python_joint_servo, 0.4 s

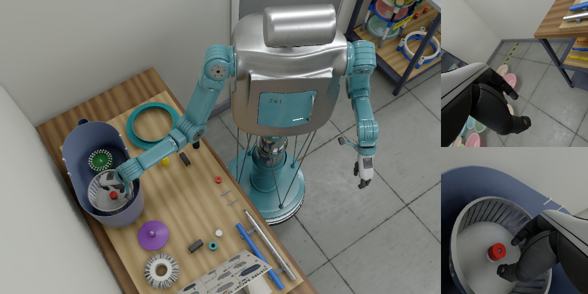R joints 18 18 46 81 -29 -82 52, 307 -663 150, 0 0 -100, -21 -98 0, 26, tips 15 19 124, 15 75 125, 6 44 75. L joints -19 14 3 138 6 -81 15, 319 280 188, 0 0 -100, -99 -13 0, 22, tips 15 -21 124, 15 -72 125, 6 -43 74. Torso joints 466. Base. Camera 979 -244 1775, -46 0 -89, 3 100 -2
right.servo_j([0.314, 0.308, 0.796, 1.413, -0.509, -1.428, 0.911])
right.gripper.move(0.026)
right.move_thumb(0.015, 0.019, 0.124)
right.move_index(0.015, 0.075, 0.125)
right.move_middle(0.006, 0.044, 0.075)
left.servo_j([-0.328, 0.248, 0.055, 2.412, 0.102, -1.418, 0.270])
left.gripper.move(0.022)
left.move_thumb(0.015, -0.021, 0.124)
left.move_index(0.015, -0.072, 0.125)
left.move_middle(0.006, -0.043, 0.074)
torso.move(0.466)
base.move(0.000, 0.000, 0.000)

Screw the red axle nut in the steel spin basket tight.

right.servo_j([0.186, 0.364, 0.809, 1.472, -0.195, -1.283, 0.549])
right.move_thumb(0.015, 0.018, 0.124)
left.move_index(0.015, -0.073, 0.125)
